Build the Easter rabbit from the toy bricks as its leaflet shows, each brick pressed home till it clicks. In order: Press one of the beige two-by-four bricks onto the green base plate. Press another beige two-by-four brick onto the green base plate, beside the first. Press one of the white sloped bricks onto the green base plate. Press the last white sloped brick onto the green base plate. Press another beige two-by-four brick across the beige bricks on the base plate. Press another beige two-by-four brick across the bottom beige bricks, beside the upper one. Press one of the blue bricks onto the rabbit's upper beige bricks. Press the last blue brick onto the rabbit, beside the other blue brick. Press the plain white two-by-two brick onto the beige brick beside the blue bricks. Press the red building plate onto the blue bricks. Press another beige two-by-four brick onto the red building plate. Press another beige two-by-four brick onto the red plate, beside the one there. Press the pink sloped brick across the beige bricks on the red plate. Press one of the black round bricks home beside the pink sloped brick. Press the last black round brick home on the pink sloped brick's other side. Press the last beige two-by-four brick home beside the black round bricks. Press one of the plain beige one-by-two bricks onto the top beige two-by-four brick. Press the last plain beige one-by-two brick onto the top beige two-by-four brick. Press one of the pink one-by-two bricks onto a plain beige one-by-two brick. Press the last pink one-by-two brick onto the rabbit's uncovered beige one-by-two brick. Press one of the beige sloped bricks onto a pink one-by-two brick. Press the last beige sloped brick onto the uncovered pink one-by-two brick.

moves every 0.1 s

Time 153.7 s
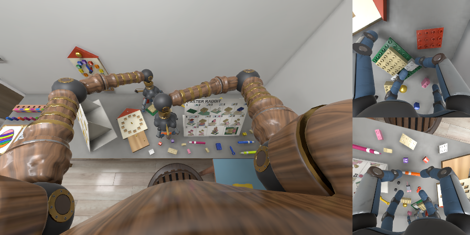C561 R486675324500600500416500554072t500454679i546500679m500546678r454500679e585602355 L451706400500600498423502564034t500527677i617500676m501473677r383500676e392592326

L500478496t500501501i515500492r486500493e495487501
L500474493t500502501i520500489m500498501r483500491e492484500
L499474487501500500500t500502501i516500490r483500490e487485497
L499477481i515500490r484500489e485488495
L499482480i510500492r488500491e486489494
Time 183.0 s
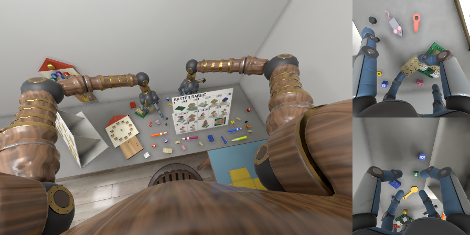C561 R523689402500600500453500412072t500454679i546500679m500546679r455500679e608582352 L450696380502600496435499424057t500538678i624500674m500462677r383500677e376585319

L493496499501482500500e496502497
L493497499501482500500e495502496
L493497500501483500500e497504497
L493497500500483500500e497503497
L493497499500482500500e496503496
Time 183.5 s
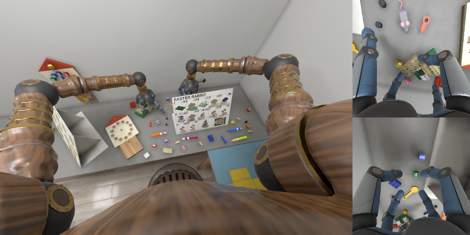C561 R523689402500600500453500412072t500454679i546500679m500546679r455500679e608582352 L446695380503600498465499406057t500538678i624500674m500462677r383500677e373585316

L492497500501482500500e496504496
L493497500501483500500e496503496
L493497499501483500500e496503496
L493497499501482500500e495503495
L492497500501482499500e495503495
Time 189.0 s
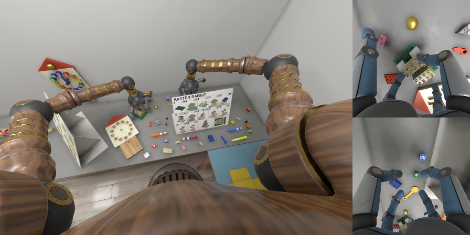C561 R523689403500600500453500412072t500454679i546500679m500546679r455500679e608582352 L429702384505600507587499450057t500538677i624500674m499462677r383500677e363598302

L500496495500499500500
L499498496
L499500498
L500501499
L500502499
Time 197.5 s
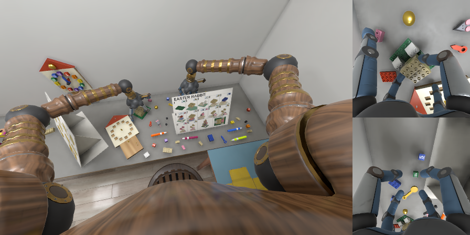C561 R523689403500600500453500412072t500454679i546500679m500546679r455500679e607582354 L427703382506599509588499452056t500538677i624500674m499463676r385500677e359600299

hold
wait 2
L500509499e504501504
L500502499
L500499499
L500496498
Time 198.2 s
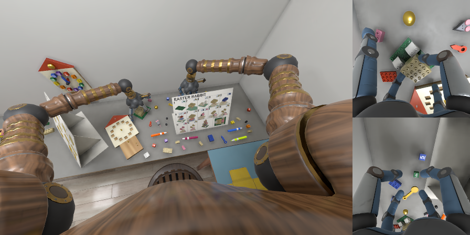C561 R523689403500600500453500412072t500454679i546500679m500546679r455500679e608582352 L427702381506599508588499452056t500539678i624500674m499463677r385500677e360598298

L500496498
L499496498
L499498499
hold
L500502499
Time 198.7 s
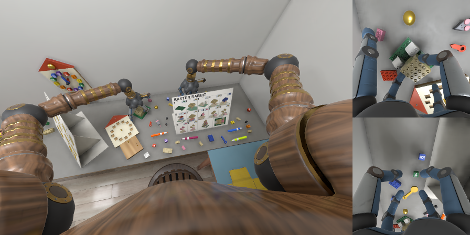C561 R524688402500600500453500412072t500454679i546500679m500546679r455500679e608582352 L427702381506599509588499452057t500539678i624500674m499463677r385500677e359598298

L500502499
L500502499
L500503499
L500505499
L500508499
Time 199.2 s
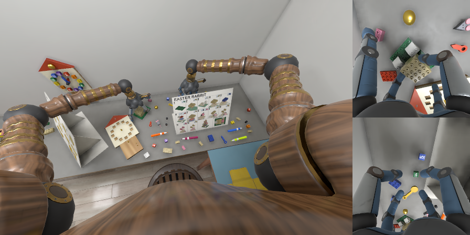C561 R523689402500600500453500412072t500454679i546500679m500546679r455500679e608582352 L426703381506599509588499452056t500539678i624500674m499463677r385500677e359599298

L500511499
L500513499
L500514499
L501514499
hold
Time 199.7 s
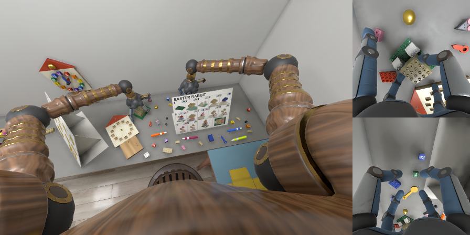C561 R523689403500600500453500412072t500454679i546500679m500546679r455500679e608582353 L426704382506599509588499452056t500538677i624500674m499463676r385500677e360600299

hold
hold
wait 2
L500507499e503500504
L500501499t500480491i504500497m501529487
L501500499t500493497i502500499m500511496
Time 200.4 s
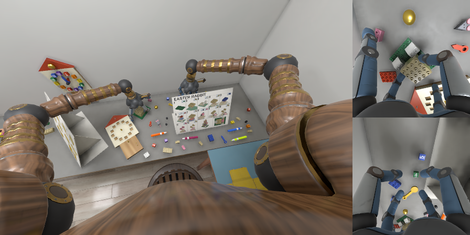C561 R523689403500600500453500412072t500454679i546500679m500546679r455500679e608582353 L426703381506599509588499452057t500539677i623500675m499462677r385500677e360599299

Lt500500499i501500500m500501500
Lt500501500m500499500
Lt500501500m500499500
Lt500501500i499500500m500499500
Lt500505500i508500495m500494500r490500495
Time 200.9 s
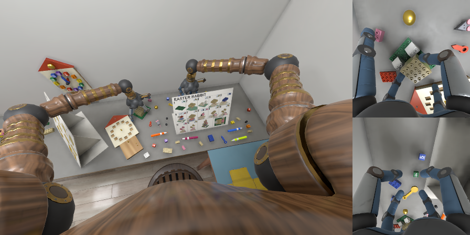C561 R523688402500600500453500412072t500454679i546500679m500546679r455500679e608582352 L427703381506599509588499452062t500541678i623500674m499460677r385500677e360599298

Lt500507501i515500490m500492501r483500491
Li517500488m501492501r478500488
Li512500491m501496501r484500490
Lr487500490
Li505500495r495500495
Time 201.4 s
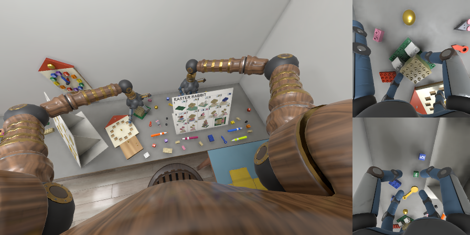C561 R523688402500600500453500412072t500454679i546500679m500546679r455500679e608582352 L427703381506599509588499452077t500548679i641500662m500452678r362500665e360599298

Li505500496r492500493
hold
R499500500500501500500t500502500i497500500m500497500r502500500 L500498499
R493502504500504500500t500503500i495500499m500495499r505500499 L500492499i505500496r497500497
R486504510500507500500t500510497i484500495m500485495r515500495 L500486498r495500496
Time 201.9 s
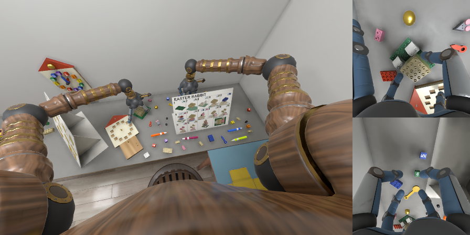C561 R521689404500600500449500414066t500457679i543500678m500542678r458500678e607582353 L427701381506599509588499452077t500548679i645500659m500452678r359500662e359598298

R480505515500511500500t500502499i496500499m500496499r504500499 L501481493i502500498
R476506517500515500500t500498501i503500502m500503502r496500502e469509511 L504478486500501500500r495500496
R476508517501516500500i507500503e467509511 L507478475499502501500r496500496e492487496
R477508517501515500500e468511509 L510480464498504501500r498500498e491487494
R481510514501512500500i502500500e471512507 L513483457498506501500e490490491
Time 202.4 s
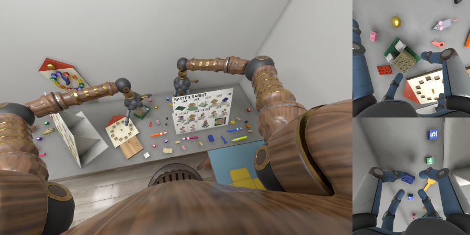C561 R509694414500600499428500431065t500457679i542500679m500542679r457500679e592587357 L431690368505600508586500448077t500548679i646500658m500452678r354500658e354592294

R485511510501509500500 L514484454498506502500e491491492
R492512506501505500500 L515485453498506502500e493492494
R498512502 L515486453497507502500e494493495
R500508499 L515487453497507501500e496494496
L514488454497506501500e497493498
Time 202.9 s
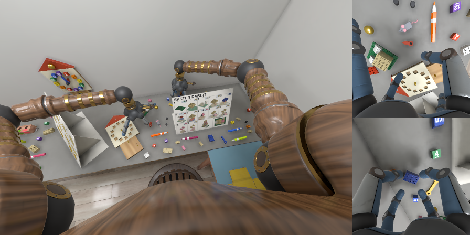C561 R505700416500600500424500436066t500457679i543500679m500542679r457500679e584592358 L439682343503600505579501438077t500548679i646500658m500452678r354500657e349587290

R501499499 L513489456497506501500
L513489460497506501500
L511490465498505501500
L510492469498504501500e502496504
L508493473498503501500
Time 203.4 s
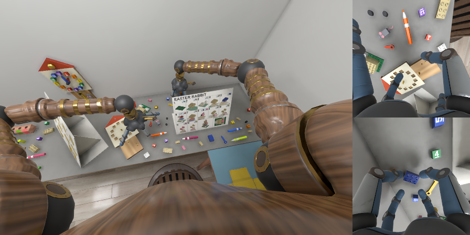C561 R506700416500600500424500436066t500457679i543500679m500542679r457500679e585592359 L445677323501600501572500431077t500548679i646500658m500452678r354500657e348585289

L507494477498502501500
L506495481
L506496485
L503498491
L501499497
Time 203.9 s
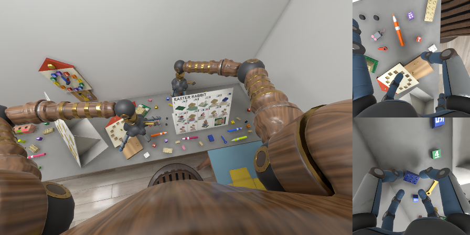C561 R506700416500600500424500436066t500457679i543500679m500542679r457500679e585592359 L447675315500600500572500430077t500548679i646500658m500452678r354500657e348585289

hold
hold
hold
hold
L501500499
R501499499
hold
L501499499
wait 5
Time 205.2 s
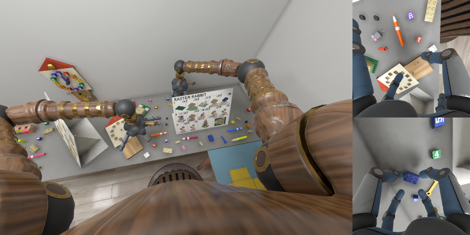C561 R506700416500600500424500436066t500457679i543500679m500542679r457500679e585592359 L447675316500600500572500430077t500548679i646500658m500452678r354500657e349585289

R500506499
R500513499
R500515499
R500514499
R500512498
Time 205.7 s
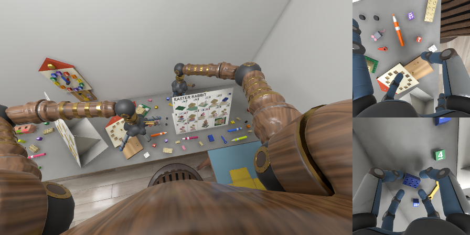C561 R505706416500600500424500435066t500457679i543500679m500542679r457500679e583596358 L447675316500600500572500430077t500548679i646500658m500452678r354500657e349585289

R500509499
R500504499
R500501498
Rt500503500i497500500m500496500r504500500
Rt500509500i491500500m500491500r509500500
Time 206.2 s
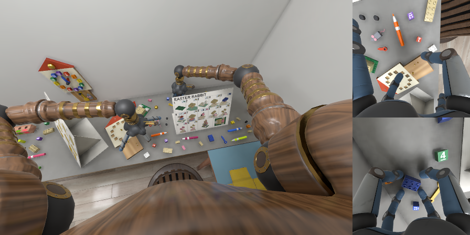C561 R505709416500600500424500436065t500458679i543500679m500542679r458500679e582597357 L447675316500600500572500430077t500548679i646500658m500452678r354500657e349585289

Rt500512500i488500500m500487500r513500500
Rt500512500i487500500m500487500r513500500
Rt500506500i487500500m500494500r514500500
Rt500503498i497500499m499495497r503500498
Rt500513493i487500492m499479489r514500491
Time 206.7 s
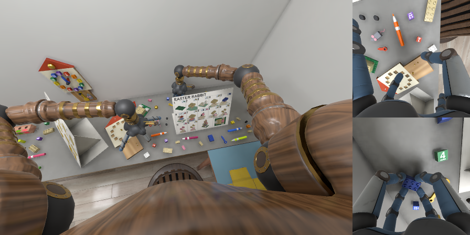C561 R505708416500600500424500435048t500467681i527500679m501534681r474500680e582597358 L447675316500600500572500430077t500548679i646500658m500452678r354500657e349585289

Rt500524487i475500483m500465480r526500482
Rt500531482i467500476m500456472r534500476
R501500499t500530483i470500479m501457473r533500478
R501501499i471499481
R500501499i472499482m503458473
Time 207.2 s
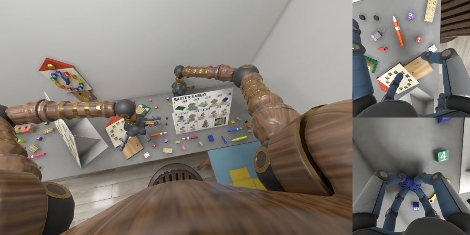C561 R505709416500600500424500436043t500469678i522501675m498532679r476500676e582598357 L447675316500600500572500430077t500548679i646500658m500452678r354500657e349585289

Rr532501479
hold
R501500499
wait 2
R501498499m504457473
R501496499
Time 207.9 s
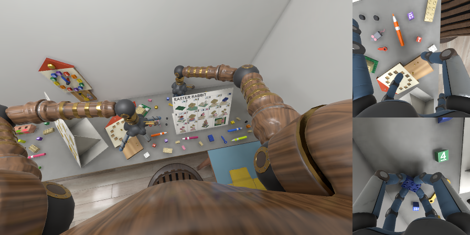C561 R505709416500600500424500435043t500469678i522501675m499532679r476500676e582598357 L447675316500600500572500430077t500548679i646500658m500452678r354500657e349585289

R500490500e498494502
R499484499e499491503
R494480496e498490503
R487479494e494491504
R475482490i472499482r531501480e485493505
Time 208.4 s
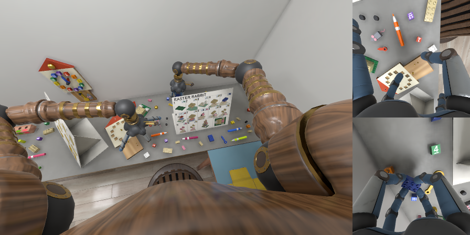C561 R501700415500600500423500436043t500469678i523500675m499532679r476500676e583593359 L447675316500600500572500430077t500548679i646500658m500452678r354500657e349585289

R465485486500499500500e477496506
R458488484500498500500e471497506
R455490482500498500500e466499506
R454491481500498500500t500530483i473499483m505457472e466500504
R454492482500498501500e465501503
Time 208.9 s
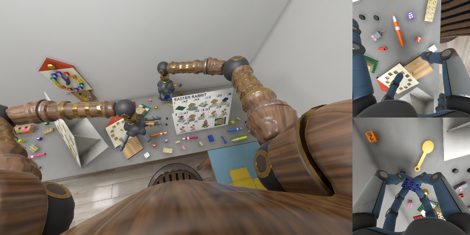C561 R477695405500600500426501433043t500469678i523500675m500532679r476500676e568590362 L448675316500600500572500430077t500548679i646500658m500452678r354500657e349585289

R454493482500498501500e462501502
R454493482500498501500r530501481e461500501
R454493481500498501500e459501500
R454493481501497500500e458500498
R456493482
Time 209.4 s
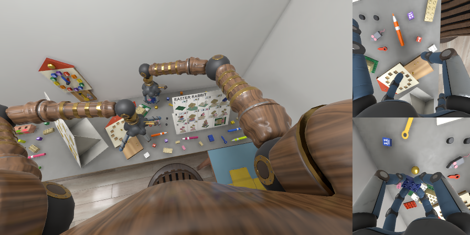C561 R451691395500600501429501430044t500469678i523500675m500532679r476501676e548589362 L448675316500600500572500430077t500548679i646500658m500452678r354500657e349585289

R458494483500498501500
R462495484500498501500
R465496485e464499493
R469497487501499501500
R473499489
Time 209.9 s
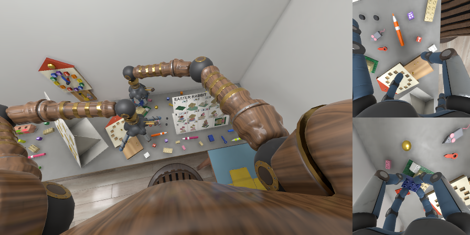C561 R431689387500600501431500428043t500469678i523500675m500532679r476501676e529589358 L448675316500600500572500430077t500548679i646500658m500452678r354500657e349585290

R479502491t500530482m504456471r529501482
R485505493
R492508496
R498509498
R501506499
